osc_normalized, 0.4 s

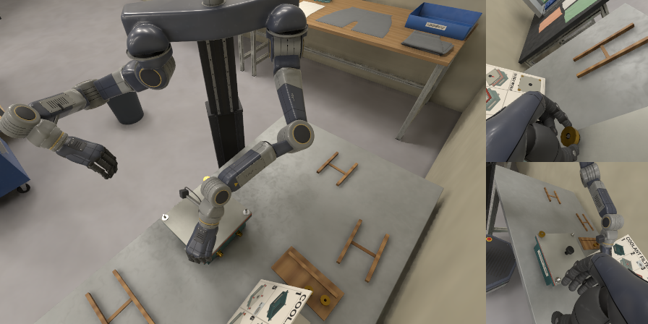R 266 -436 322, 0 -1 -100, 26 97 -1, 40, tips 15 19 124, 21 74 126, 4 74 125, -13 75 122, -28 76 109. L 528 -191 127, 0 0 -100, -76 65 0, 13, tips 13 -28 124, 17 -67 126, 6 -44 70, -10 -41 62, -22 -41 55. Base. Camera 855 -88 916, -64 10 -76, 22 97 -5

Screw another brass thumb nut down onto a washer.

[0.000, 0.000, 0.000, 0.000, 0.000, 0.000, 0.17, 0.000, 0.000, 0.000, 0.000, 0.000, 0.000, 0.000, 0.000, 0.000, 0.000, 0.000, 0.000, 0.000, 0.000, 0.000, 0.000, 0.000, 0.000, 0.000, 0.000, 0.000, 1.00, -0.032, -0.033, 0.002, 0.033, 0.021, -0.004, 0.000, 0.000, 0.000, 0.000, 0.000, 0.000, 0.000, 0.000, 0.000, 0.000, 0.000, 0.000]
